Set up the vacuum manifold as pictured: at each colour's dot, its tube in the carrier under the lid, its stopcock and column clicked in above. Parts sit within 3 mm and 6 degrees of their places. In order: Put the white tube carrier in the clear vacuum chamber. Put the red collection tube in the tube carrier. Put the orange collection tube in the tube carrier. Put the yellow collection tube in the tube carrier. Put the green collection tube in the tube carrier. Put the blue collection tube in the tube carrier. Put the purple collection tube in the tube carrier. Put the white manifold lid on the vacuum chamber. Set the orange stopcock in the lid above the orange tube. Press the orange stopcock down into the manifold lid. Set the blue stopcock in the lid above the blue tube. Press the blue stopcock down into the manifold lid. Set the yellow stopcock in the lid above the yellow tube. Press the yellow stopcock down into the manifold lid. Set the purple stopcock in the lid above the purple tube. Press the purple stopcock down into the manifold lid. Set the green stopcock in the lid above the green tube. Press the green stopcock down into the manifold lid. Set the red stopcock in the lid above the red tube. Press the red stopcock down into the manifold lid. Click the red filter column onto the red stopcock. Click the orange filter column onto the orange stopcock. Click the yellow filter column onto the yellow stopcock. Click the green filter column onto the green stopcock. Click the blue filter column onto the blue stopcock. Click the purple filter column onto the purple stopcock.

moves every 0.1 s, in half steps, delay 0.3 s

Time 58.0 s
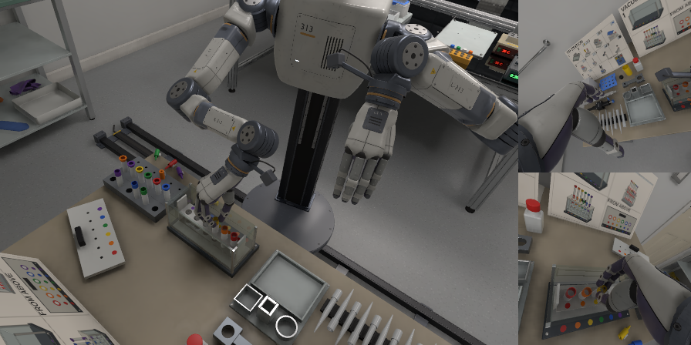C546 R494675375503599487408498460007t515535624i524556625m506558625r490543555l478541551e468647457 L557619365500600500537500593096t515512623i521394624m504394625r487393622l472396602e642605395

hold
hold
Rt500505498i499497499m500497498
Rt500499500i500499500m500499500
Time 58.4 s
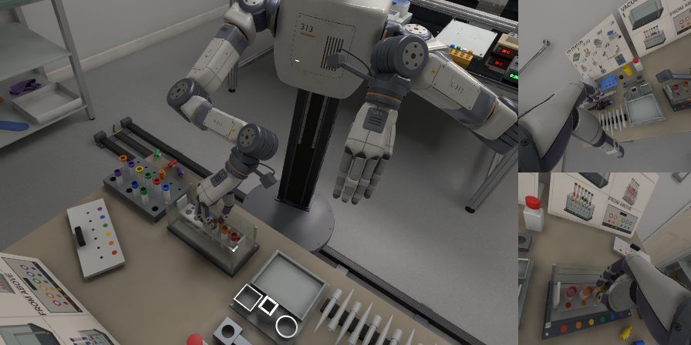C546 R494676375503599487408498460007t515535624i524556625m506558625r490543555l478541551e468648458 L557619365500600500537500593096t515512623i521394624m504394625r487393622l472396602e642605395

Rt500498500i500502500m500502500
R500496500t500498500i500504500m500503500
R500486500i500503500m500503500
R500474500t500499500
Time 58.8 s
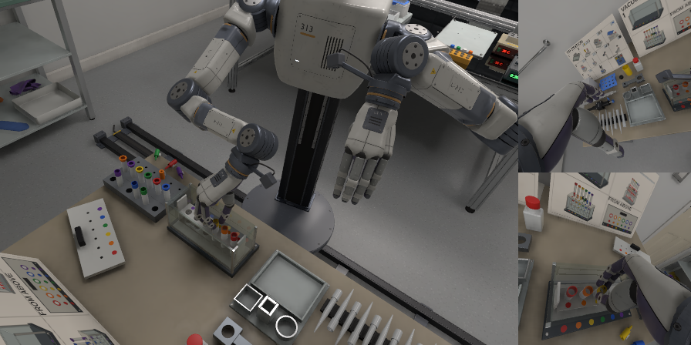C546 R494676375503599487408498460009t515533624i524556625m506559625r490543555l478541551e468648458 L557619365500600500537500593096t515512623i521394624m504394625r487393622l472396602e642605395

R500468500i500503500r500499502l500499502
R502468500m500501500r500498506l500498505
R502478500r500498504l500499504
Rr500497504
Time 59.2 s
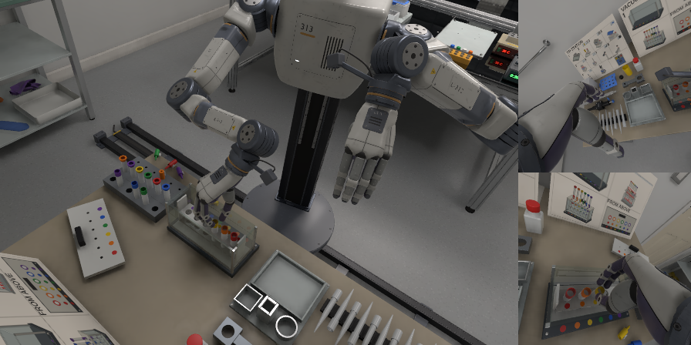C546 R494673375503599487408498460014t515532624i524559625m506562625r490543556l478541551e468647457 L557619365500600500537500593096t515512623i521394624m504394625r487393622l472396602e642605395

Ri500501500r500498504l501499503
hold
Rl501499503
R492492503500496500500t500494500i500506500m500506500r500500502
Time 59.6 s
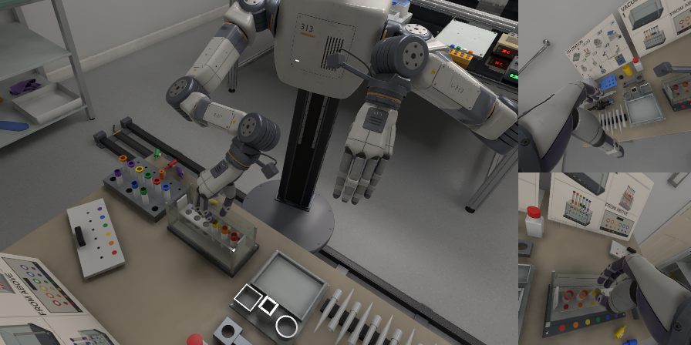C546 R494669375503599487408498460016t515531624i524562625m506562625r490540561l478540555e468646456 L557619365500600500537500593096t515512623i521394624m504394625r487393622l472396602e642605395

R475478512500490502500
R452470522502474504500r500501501l500500501
R431474534502456506500r500501501e413480563
R418484541501444508500e396478588
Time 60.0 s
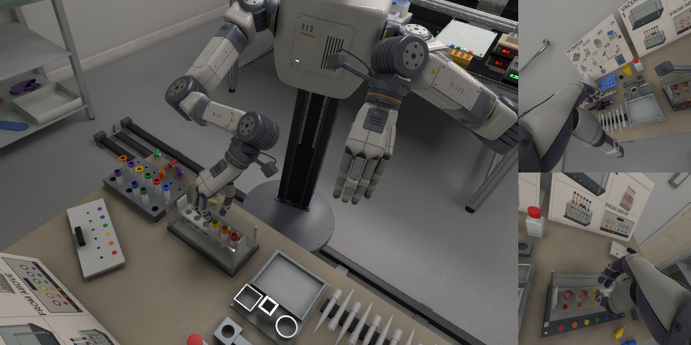C546 R493669376503599488409498458022t515529624i524565625m506565625r490539565l479539559e467645456 L557619365500600500537500593096t515512623i521394624m504394625r487393622l472396602e642605395

R414494545501438508500
R414500545501436508500
R414504545499438508500
R414510545497438508500
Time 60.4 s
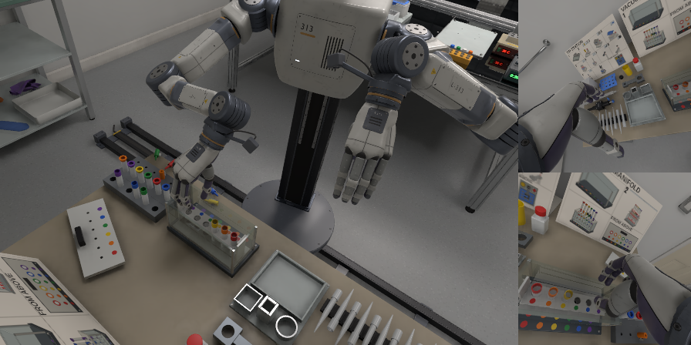C546 R479664383502599489426494433028t515526624i524568625m506568625r490540566l479539560e452642467 L557619365500600500537500593096t515512623i521394624m504394625r487393622l472396602e642605395

R414516545497438508500
R414520545495436508500
R416528545496436506500
R427534536494450503500
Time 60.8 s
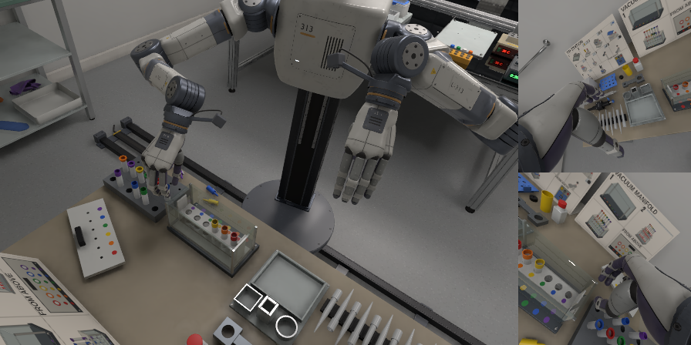C546 R462665392500599490462490408028t515526624i524568625m506568625r490540566l479539560e436637490 L557619365500600500537500593096t515512623i521394624m504394625r487393622l472396602e642605395

R446536526496470502500e488478549
R469532514
R486518505500496500500
R498506502
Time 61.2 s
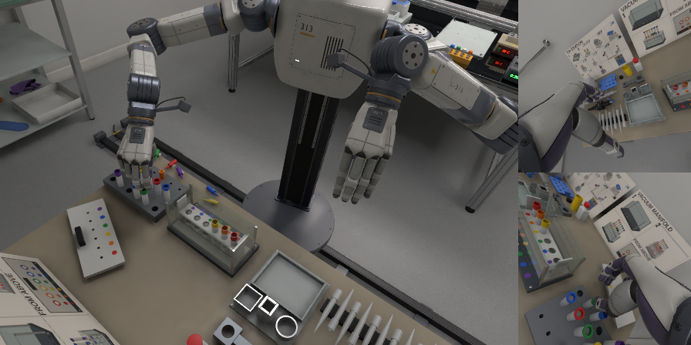C546 R447671401500599487500487401028t515526624i524568625m506568625r490540566l479539560e429630510 L557618365500600500537500593096t515512623i521394624m504394625r487393622l472396602e642605395

hold
hold
R500516500t500503500i500496500m500495500
R500530500
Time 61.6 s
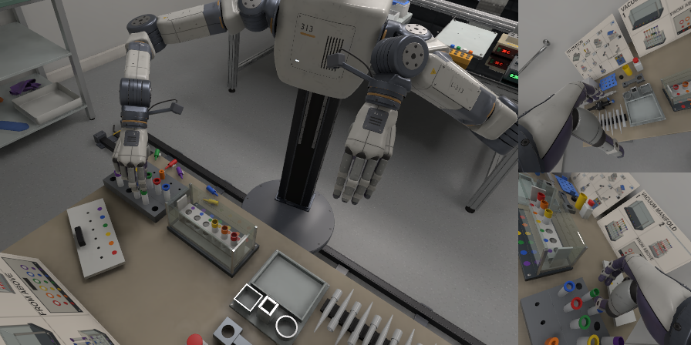C546 R444674402500599486504486401028t515526624i524568625m506568625r490540566l479539560e429629514 L557619365500600500537500593096t515512623i521394624m504394625r487393622l472396602e642605395

R500534500t500503500i500496500m500495500
R500524500t500503500i500496500m500495500
R502514500i500496500m500495500
Rt500503501i500496500m500495500
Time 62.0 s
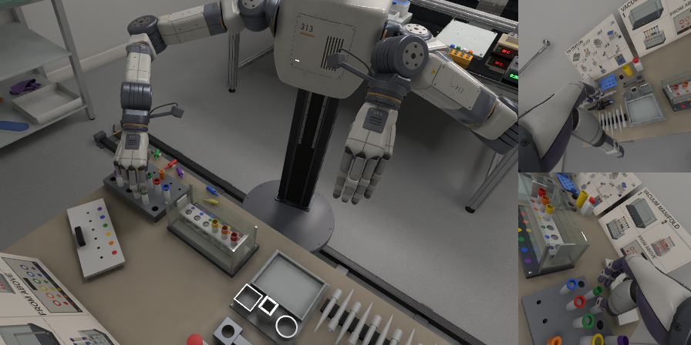C546 R444678402500599487504487401022t515528624i524565625m506564625r490540566l479539560e429630514 L557619365500600500537500593096t515512623i521394624m504394625r487393622l472396602e642605395

R500502500i500495500m500495500
Rt500503500i500496500m500495500
Rt500505500i500495500m500495500
Rt500501500i499495500m500499500
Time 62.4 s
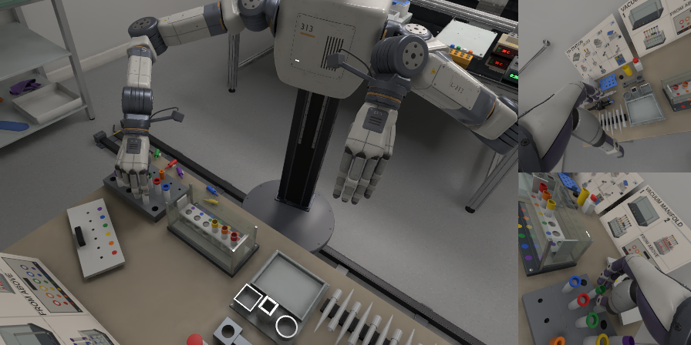C546 R444680402501599486504486401014t515531624i524560625m506558625r490540566l479539560e429631514 L557619365500600500537500593096t515512623i521394624m504394625r487393622l472396602e642605395

Rt500504499i499499499m500499499
R500500500t501509497i499497498m500497498r500500498l500501498
Rt501511497m500496498r500500497l501500497
Rt501509497i499496499l501501497
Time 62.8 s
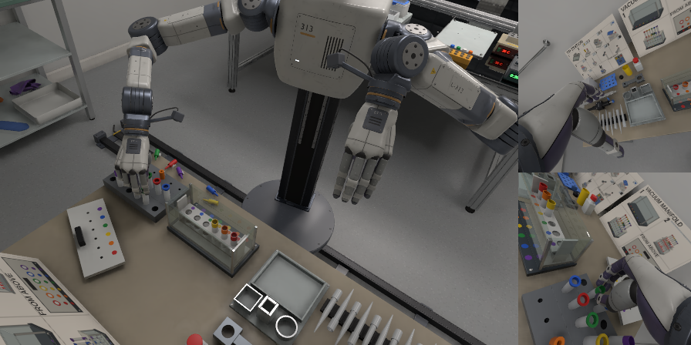C546 R444680402500599486504486401010t515531625i524557626m506555626r490540566l479539560e429631514 L557619365500600500537500593096t515512623i521394624m504394625r487393622l472396602e642605395

Ri499495499m499495498r500500497l501501497
Rr500500497
Rl500500498
R500488500t501509498r500500497l500500498
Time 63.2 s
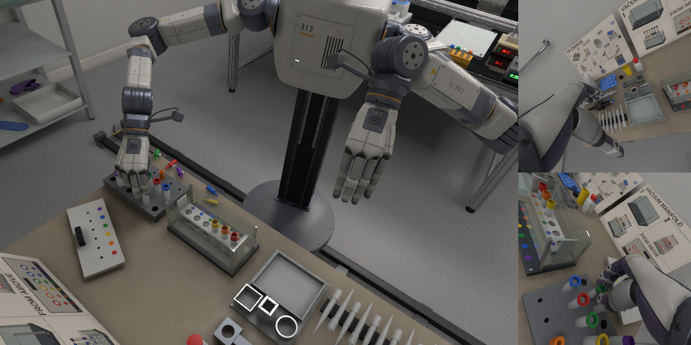C546 R444680402501599486504486401008t515534624i524558625m506555625r490540563l479539557e429631514 L557619365500600500537500593096t515512623i521394624m504394625r487393622l472396602e642605395

R500468500
R504440496m500497499r500501497l500501498
R515416493
R533404485
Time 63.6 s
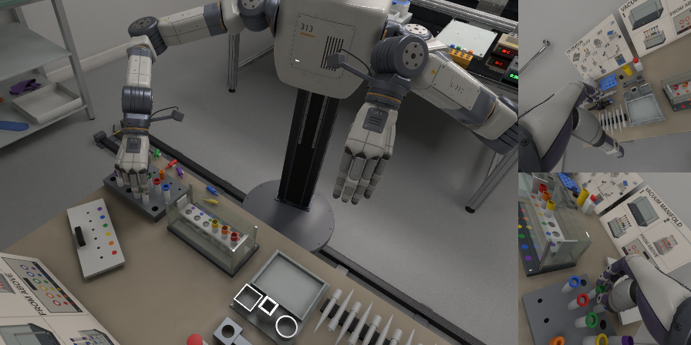C546 R444679402500599486504486401007t515533624i524557626m506554625r490540560l479540554e429631514 L557619365500600500537500593096t515512623i521394624m504394625r487393622l472396602e642605395

R554410474500502500500i498494498r499501499l500501498
R573424466
R584438459e512498427
R594452456r500501499
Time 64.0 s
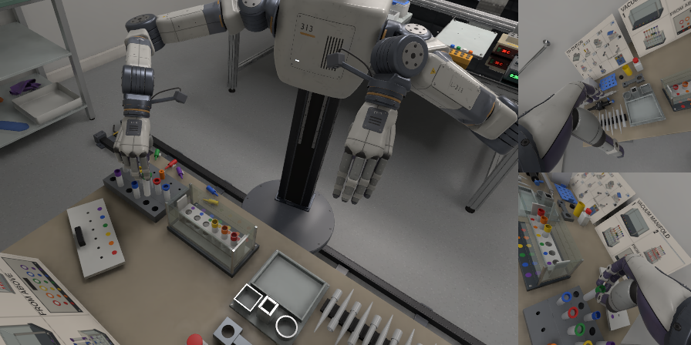C546 R449662400500599486504486401007t515534624i524557626m506554625r490541557l479541552e428628511 L557618365500600500537500593096t515512623i521394624m504394625r487393622l472396602e642605395

R598466452
R602484452
R602502452
R586528459498500500500
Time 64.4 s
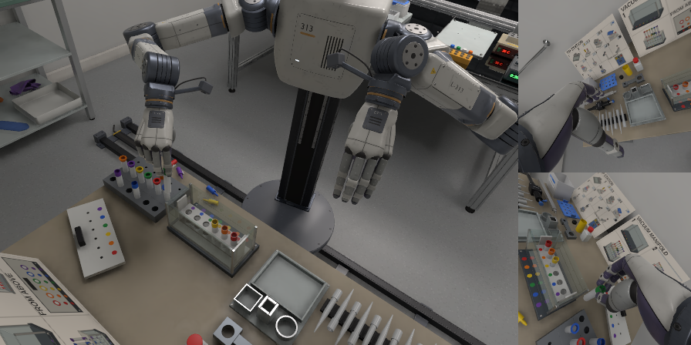C546 R466651391500599486503486401007t515534624i524558626m506554625r490542556l478542551e431627497 L557619365500600500537500593096t515512623i521394624m504394625r487393622l472396602e642605395

R561560469
R536574483
R514566495t500508498r500501500
R502544500e501514508
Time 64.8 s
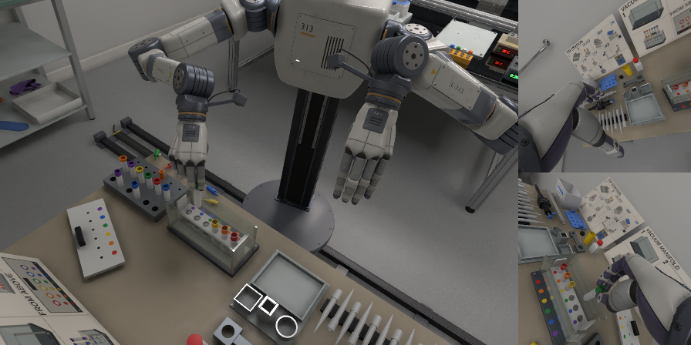C546 R484653382500599486503486401007t515534624i524558626m506554625r490542556l478542551e438631481 L557619365500600500537500593096t515512623i521394624m504394625r487393622l472396602e642605395

R498522502
R500506500
hold
hold
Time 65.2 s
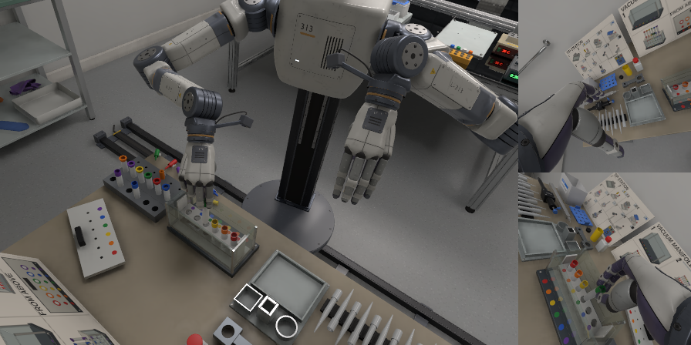C546 R487665381500599486503486401007t515533624i524557626m506554625r490543556l478542551e441637480 L557619365500600500537500593096t515512623i521394624m504394625r487393622l472396602e642605395

hold
R500502498496500506500
R502504498493500509500
R502508498493500507500
R500510498
